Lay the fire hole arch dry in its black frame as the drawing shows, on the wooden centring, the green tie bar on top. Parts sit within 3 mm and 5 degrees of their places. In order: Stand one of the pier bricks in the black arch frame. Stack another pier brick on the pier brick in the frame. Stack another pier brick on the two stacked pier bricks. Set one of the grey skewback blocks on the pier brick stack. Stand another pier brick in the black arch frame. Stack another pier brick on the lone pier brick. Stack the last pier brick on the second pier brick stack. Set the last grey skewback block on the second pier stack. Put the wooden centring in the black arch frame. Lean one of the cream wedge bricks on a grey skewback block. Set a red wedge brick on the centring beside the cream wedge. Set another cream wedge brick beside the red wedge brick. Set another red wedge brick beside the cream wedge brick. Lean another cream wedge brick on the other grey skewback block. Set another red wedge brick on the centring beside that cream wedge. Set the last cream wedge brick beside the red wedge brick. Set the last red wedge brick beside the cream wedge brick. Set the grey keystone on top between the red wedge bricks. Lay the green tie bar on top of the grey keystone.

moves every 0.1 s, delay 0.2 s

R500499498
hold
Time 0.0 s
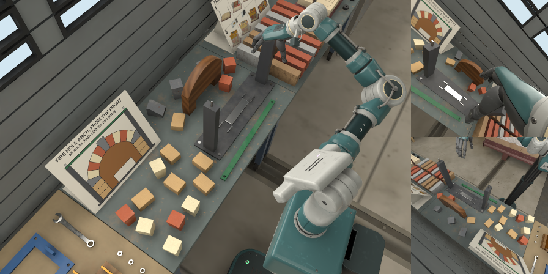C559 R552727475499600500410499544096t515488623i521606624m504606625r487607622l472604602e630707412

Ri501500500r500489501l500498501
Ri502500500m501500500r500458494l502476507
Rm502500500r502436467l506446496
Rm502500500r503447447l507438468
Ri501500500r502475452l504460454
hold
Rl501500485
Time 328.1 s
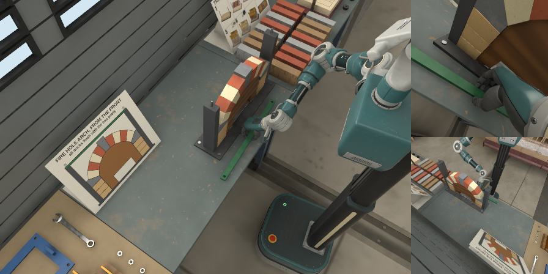C559 R545835453500600500416500554020t515530624i524565625m506565625r490540565l479539559e618757498

Rm500487495r500500497l501501498
Rl501501498
Rr500500497l500500498
Rl500500498
hold
R500499499r500501497l500501498
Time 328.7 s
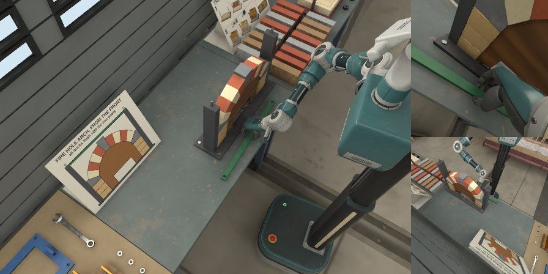C559 R545835453500600500416500554018t515530624i523564625m507564625r490540559l479540554e618757498

hold
R500498499
R500496499r499501499l500501499
R500494499
R500492499
R500489499r500502499l500500499
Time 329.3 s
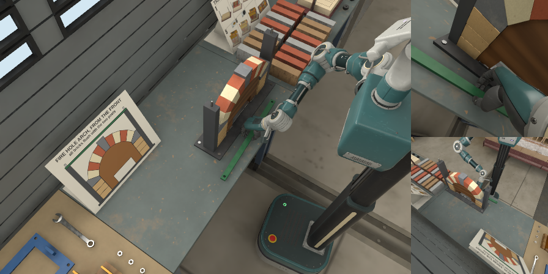C559 R545835453500600500416500554018t515530624i523564625m507564625r490541557l478541552e618757498

R500487498
R500486498
R500488498
R500486499
R500488499
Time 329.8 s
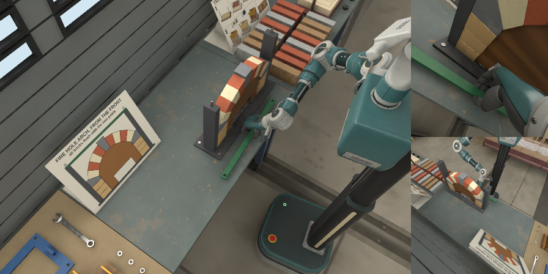C559 R545831454500600500416500554018t515530624i523564625m507564625r490543556l478541551e618755499

R500490499
R500494498
hold
hold
R501496499
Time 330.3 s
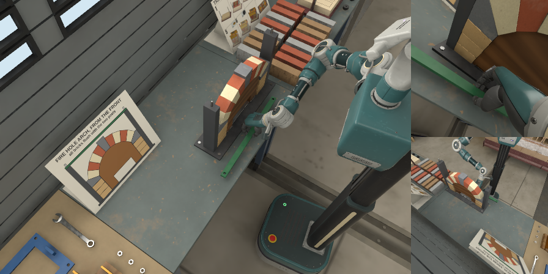C559 R545828454500600500416500554018t515530624i523564625m507564625r490543556l478541551e619755500

hold
hold
R500495498
R500493498
R500488498
R500485499
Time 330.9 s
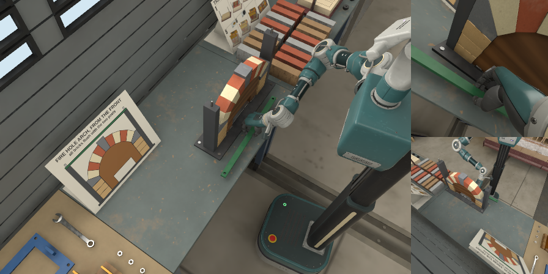C559 R545827453500600500415500553018t515530624i523564625m507564625r490543556l478541551e619754500

R500480499
R500477498m498486494e497491505
R499472498e495489506
R498469498e495488506
R498464498e495487506
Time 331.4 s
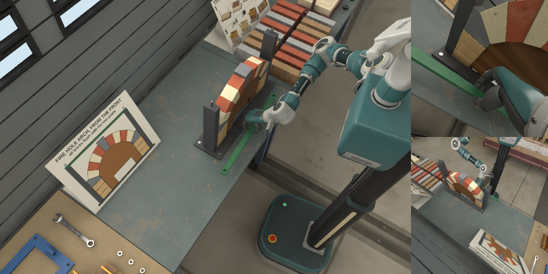C559 R545819453499600500416500554018t515530624i523564625m505564625r490543556l478541551e618751502

R498460497e494486506
R497458497e493486506
R497458498e493486505
R496459499e492485505
R497459499t501526490i499487496m501488494e492484506
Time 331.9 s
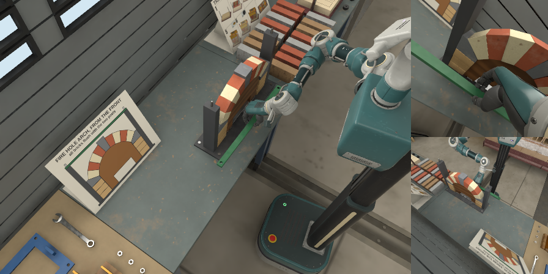C559 R543801453499600500416500553018t516530624i523564625m505563625r490543556l478541551e615745505

R497459499e491484505
R497459500e492484505
R496458501e492483505
R496459502e492482504
R496459503e493481505
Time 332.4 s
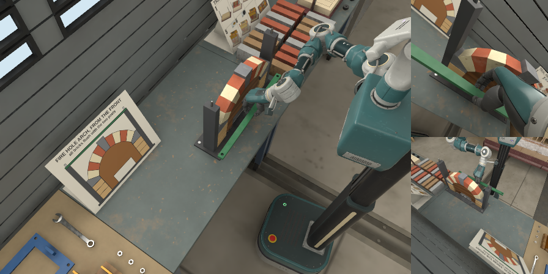C559 R541782453499600500415500553018t515530624i524564625m507564625r490543556l478541551e611738507

R496459504e494480505
R497459506i498489496m498486493e496480506
R497460508501501499500e496480506
R496462511e499479507
R495462513e501479506
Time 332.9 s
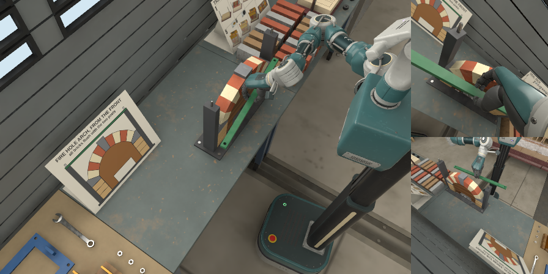C559 R539763456500600500415500553018t514530624i524563625m505564625r490543556l478541551e608729510

R496464515502500499500e503482506
R496466518e506483506
R496468521502501499500e508481507
R496470524502501500500
R496473526502501500500
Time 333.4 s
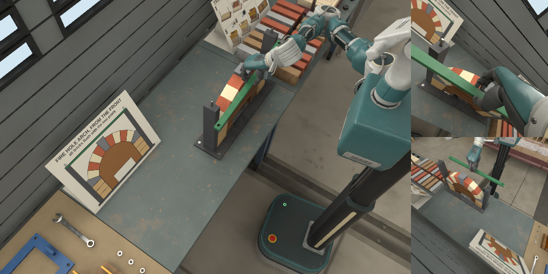C559 R537747466501600502416500554018t514530624i523564625m505564625r490543556l478541551e609720512

R495477528501501500500
R495484528500502500500
R496490525499502501500
R497496521498502501500
R497500516
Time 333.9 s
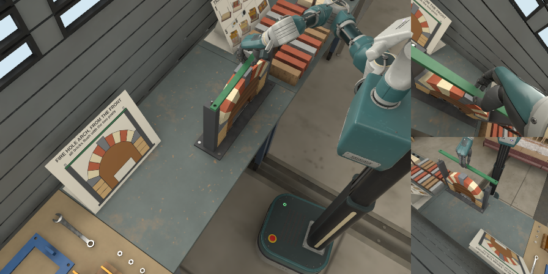C559 R535738480501600502417500556018t514530624i523564625m505564625r490543556l478541551e616715515

R497503512500501501500
R497503508
R499502505
R500500502
hold
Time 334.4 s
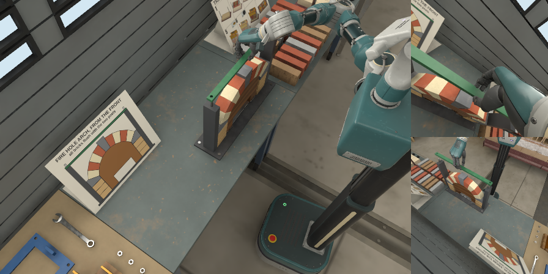C559 R533741487500600501418500557018t514530624i523564625m505564625r490543556l478541551e620716516

hold
hold
hold
hold
R501496497
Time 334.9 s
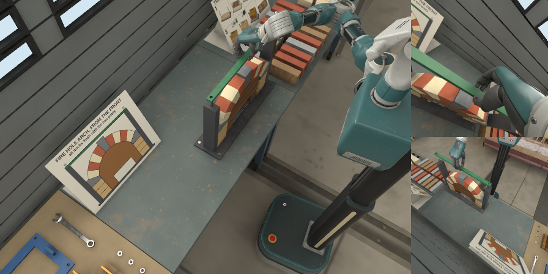C559 R533742487500600501418500557018t514530624i523564625m505564625r490543556l478541551e620717516

hold
hold
hold
hold
hold
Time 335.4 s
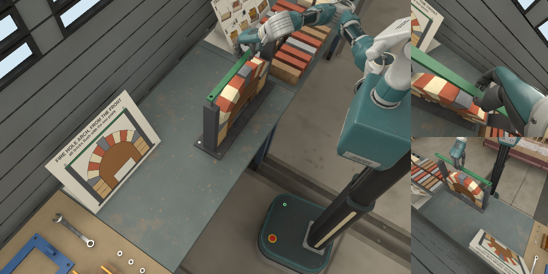C559 R533742487500600501418499557018t514530624i523564625m505564625r490543556l478541551e620717516

hold
R501497497499500500500
R501498497
R500498498
R500498498500500501500t501525491i499488496
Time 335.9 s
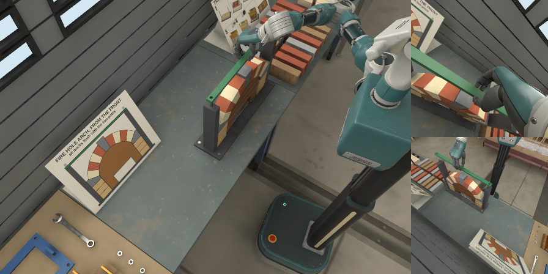C559 R533742487500600500418500557018t514530624i523564625m505564625r490543556l478541551e620717516

R501499498500499501500
R501499497
R501498498
R501498497
R501498498499500500500
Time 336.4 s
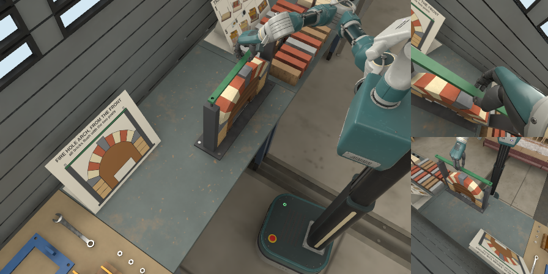C559 R533743487499600500417500556018t513530624i524563625m505564625r490543556l478541551e621717516

hold
Rt503526490m501487494
R501496498
hold
hold
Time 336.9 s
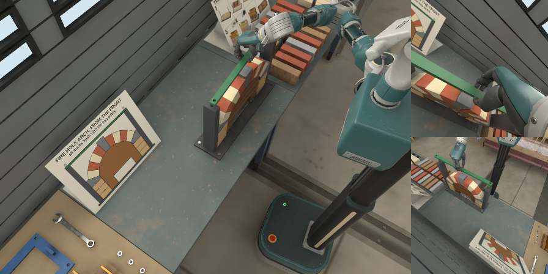C559 R533744487499600499417500556018t513530624i524563625m506564625r490543556l478541551e621718516

hold
hold
hold
Rt504526490
R501495498500501501500
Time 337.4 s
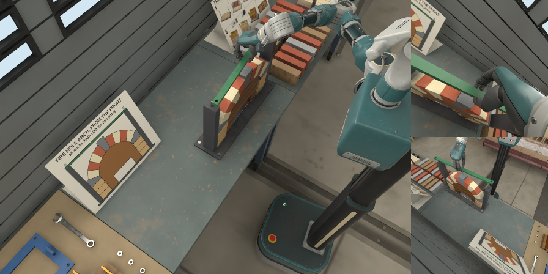C559 R533744487499600499417500556018t513530624i524563625m507564625r490543556l478541551e621718516

hold
hold
R500495499500501500500
R500495499500502500500
Rt505526490
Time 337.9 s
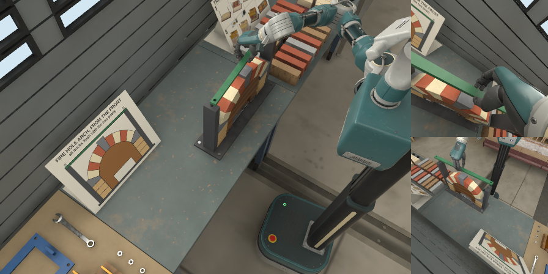C559 R533744487499600498418500557018t514530624i524563625m507564625r490543556l478541551e621718516

R501495498500501501500
hold
R501495498
R501495498499501500500
hold
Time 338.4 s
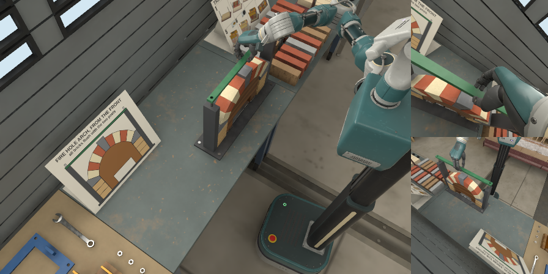C559 R533743487498600498419499559018t515530624i524563625m507564625r490543556l478541551e621718516

hold
hold
hold
hold
R501496498501500500500
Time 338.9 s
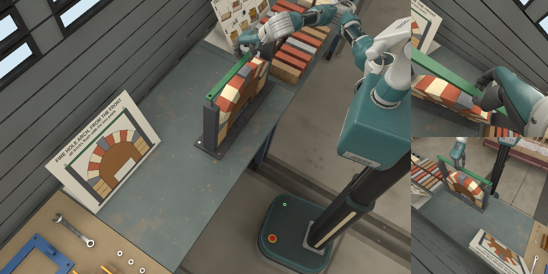C559 R533743487498600497420500560018t515530624i524563625m507563625r490543556l478541551e621718516

hold
R501496498501499500500
hold
R501496499501499499500
hold
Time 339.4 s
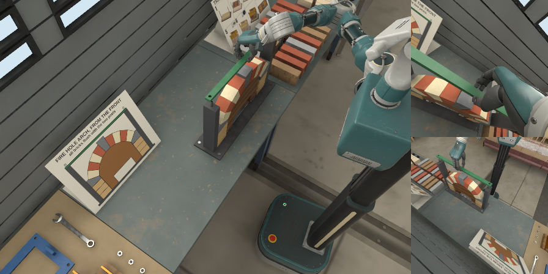C559 R533743487498600498419499559018t515530624i524563625m507563625r490543556l478541551e621718516

R501496498501499499500
R501496498
R501496498501499500500
hold
hold
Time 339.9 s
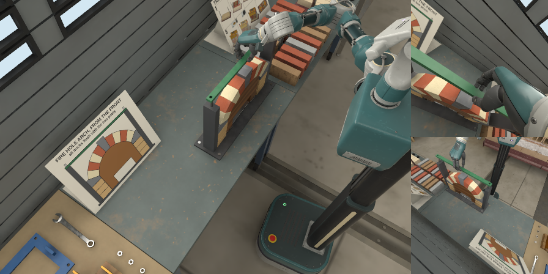C559 R533743487499600499418500558018t515530624i524563625m507563625r490543556l478541551e621717516

hold
hold
hold
hold
R501496498501499500500
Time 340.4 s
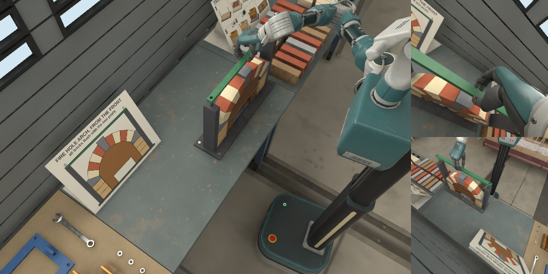C559 R533743487499600500418500557018t515530624i524563625m507563625r490543556l478541551e621717516

hold
R501497498
R500498498
R500499498
R500499498
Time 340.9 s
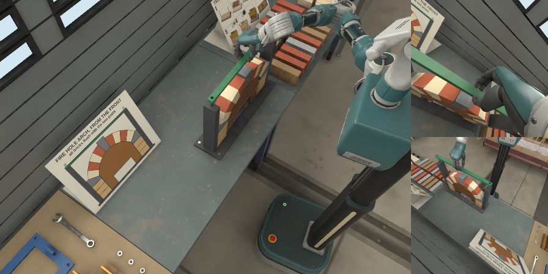C559 R533743487499600500418499557018t515530624i524563625m507563625r490543556l478541551e621718516

R501498498
R501497498
hold
hold
R501497498
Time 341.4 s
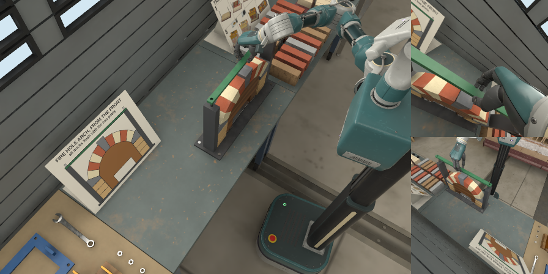C559 R533744487499600500418499557018t515530624i524563625m507563625r490543556l478541551e621718516

R501499498
R501501498
R501502498
R501502498
R501501498
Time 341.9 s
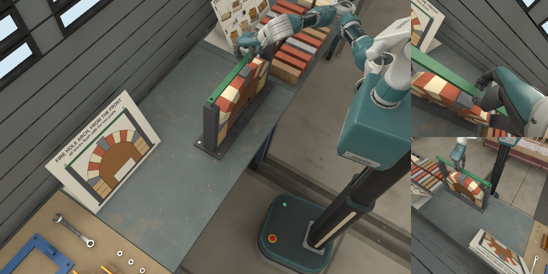C559 R533746487499600500418499557018t515530624i524563625m507563625r490543556l478541551e622719516

R501501498
R501501498
R501502498
R501501499e504498501
R500501498e503499501
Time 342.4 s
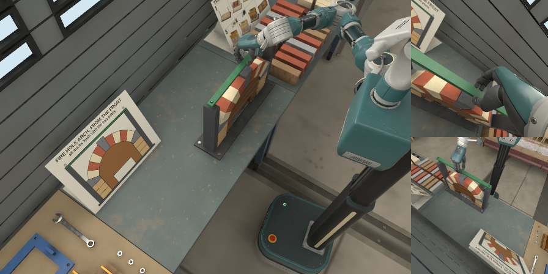C559 R533749487499600500418499557018t515530624i524563625m507563625r490543556l478541551e622720515

R500501498500500500500e503500501
R501502498e503500501
R501501498
R501501498
R501501497
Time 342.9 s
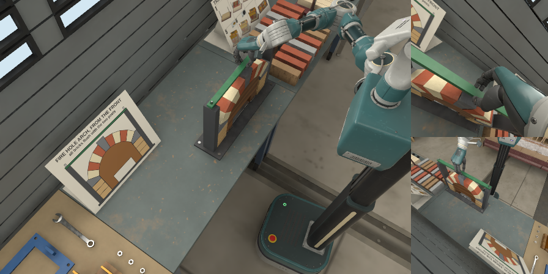C559 R533752487500600500418500557018t515530624i524563625m507563625r490543556l478541551e623720516

R501502498
R501501498
R501502498
hold
R500496498
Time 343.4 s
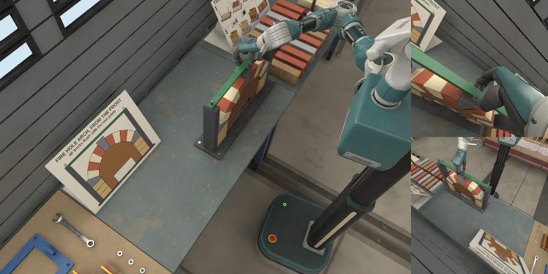C559 R533753487499600500418499557018t515530624i524563625m507563625r490543556l478541551e623720515

hold
hold
hold
hold
hold
R501500498t501514496i499494499m499494498
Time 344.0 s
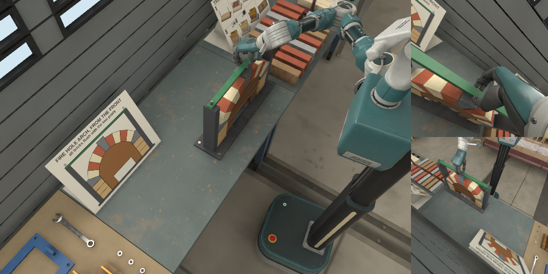C559 R533753487500600500418499557018t515530624i524563625m507563625r490543556l478541551e623720515

Rt500499500i500499500m500499500
Ri500501500m500501500
Rt500498500i500501500m500501500
Rt500499500i500502500m500502500
Rt500498500i500503500m500503500
Rt500492500i500510500m500509500r500498503l500499503
Rt500487500i499514500m500514500r500497504
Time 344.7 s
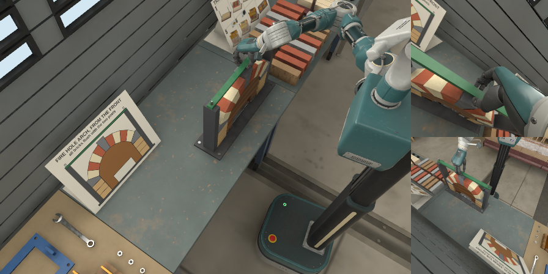C559 R533753487499600500418499557024t515527624i525566625m507566625r490543556l478541551e623720515

Rt500484500i499517500m500516500r500498507l501498506
Ri499510500
Ri500505500r500499503l500500503
Rr500500502l500500502
Rr500500502
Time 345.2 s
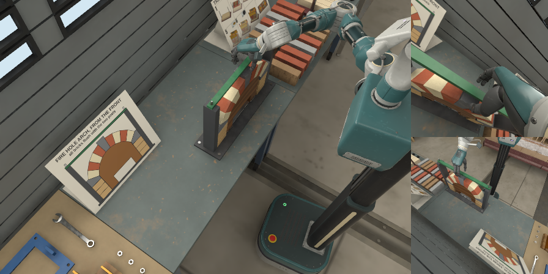C559 R533753487500600500418500557059t515510624i524584625m507584625r490540563l478539557e623720515

Rr500500502l501500502
Rr500500502
Rl501500501
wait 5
R500500499
hold
hold
R501499498
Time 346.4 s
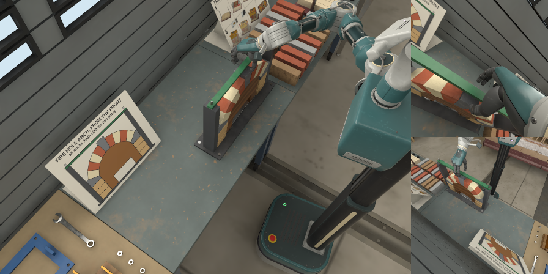C559 R533753487500600500418500557060t515509624i524584625m507584625r490540566l479539559e623720515

hold
R501492499
R501481499
R503470494
R506464486501499500500
R515464478
R529468473500500500500
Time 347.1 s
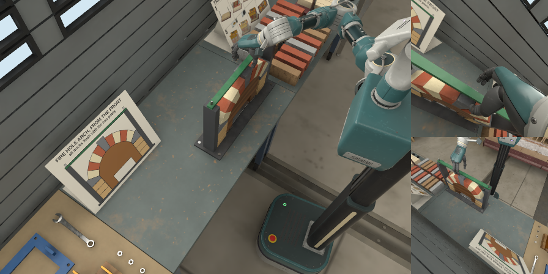C559 R534745486499600500418499557060t515509624i524584625m507584625r490540566l479539559e621717516

R541473471
R548477472e516485504
R546482475
R539487478
R527492484e512488502
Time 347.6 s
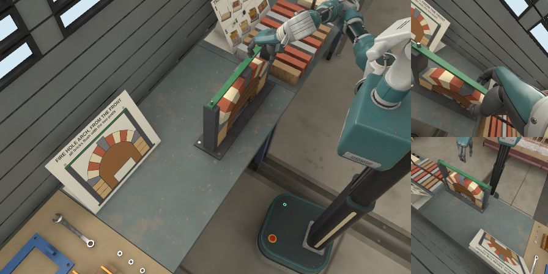C559 R551731474498600501417498556060t515509624i524584625m507584625r490540566l479539559e624710517

R513496491
hold
hold
hold
hold
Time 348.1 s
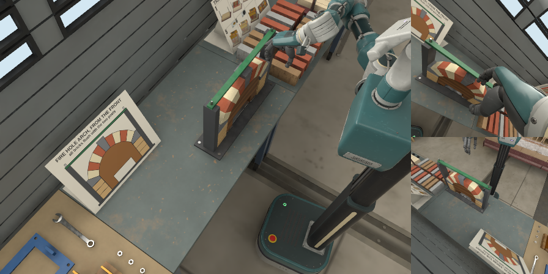C559 R560728469499600501417499556060t515509624i524584625m507584625r490540566l479539559e626707517

hold
hold
hold
hold
hold
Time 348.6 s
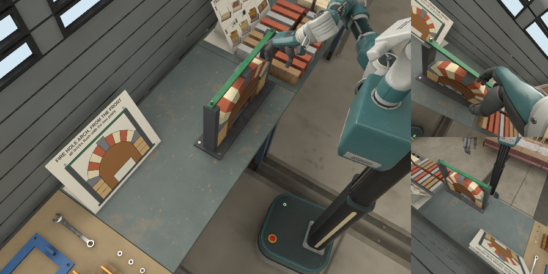C559 R560728469499600501417499556060t515509624i524584625m507584625r490540566l479539559e626707517

hold
hold
hold
hold
hold
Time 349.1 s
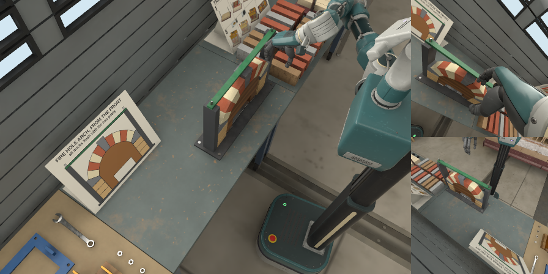C559 R560728469499600501417499556060t515509624i524584625m507584625r490540566l479539559e626707517

done
